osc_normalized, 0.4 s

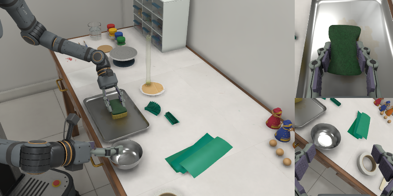R 621 -127 187, 38 77 -51, 91 -21 36, 106. L 485 230 28, 54 -55 -64, -71 -71 0, 47. Camera 919 -650 825, -25 75 -61, 95 32 0

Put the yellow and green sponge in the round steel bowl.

[0.004, -0.010, -0.003, 0.000, 0.000, -0.001, -1.00, 0.047, 0.009, 0.004, 0.001, 0.001, 0.000, 0.15]
